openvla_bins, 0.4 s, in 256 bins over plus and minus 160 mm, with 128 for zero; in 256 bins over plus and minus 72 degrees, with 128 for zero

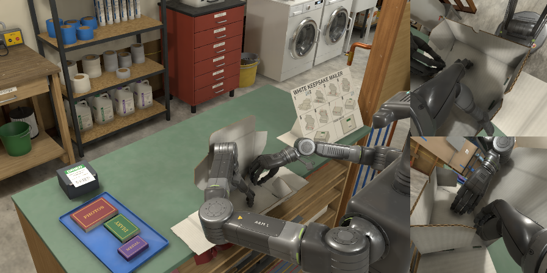R 199 174 1499, -46 80 37, -84 -27 -46, 3, tips 15 40 122, 21 58 125, 4 58 125, -12 60 121, -27 61 109. L 86 242 1417, -40 81 42, -88 -22 -42, 96, tips 15 37 106, 21 -130 107, 4 -131 108, -13 -131 104, -31 -125 83. Base. Camera 1869, 1 -84 -54

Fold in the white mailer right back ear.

170 116 149 118 140 123 68 128 122 128 128 134 128 128 135 128 128 135 128 128 136 128 128 128 128 128 128 128 254 128 128 128 128 128 128 128 128 128 128 128 128 128 128 128 128 128 128
